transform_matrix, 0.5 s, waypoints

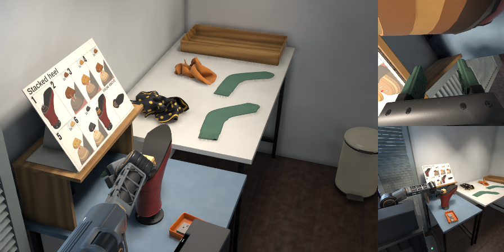R 257 -320 200, 65 -24 -73, -66 30 -69, 58. Base. Camera -441 653 1159, 35 -77 -53, -91 -41 1
matrix: -0.380 -0.663 0.645 0.257 -0.924 0.301 -0.236 -0.320 -0.038 -0.686 -0.727 0.200; gripper: 0.058
base: 0.000 0.000 0.000

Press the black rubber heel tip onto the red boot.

matrix: -0.584 -0.191 0.789 0.306 -0.650 0.692 -0.313 -0.328 -0.486 -0.696 -0.529 0.088
